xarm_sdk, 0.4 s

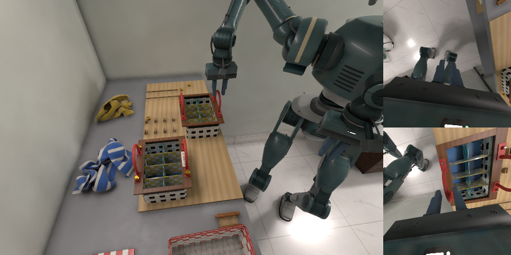R 184 -445 176, -1 1 -100, 61 -80 -2, 28. L 338 -53 204, 0 0 -100, -2 -100 0, 14. Base. Camera 786 -228 614, -60 -35 -72, -50 87 0
right.set_servo_cartesian([184.3, -444.8, 176.4, -179.0, 0.0, 37.3])
right.set_gripper_position(214)
left.set_servo_cartesian([338.2, -52.8, 203.7, 179.8, 0.1, -1.2])
left.set_gripper_position(106)
base.move(0.0, 0.0, 0.0)

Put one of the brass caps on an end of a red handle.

right.set_servo_cartesian([184.3, -444.8, 188.9, -179.0, -0.1, 37.3])
base.move(0.0, -0.1, 0.0)
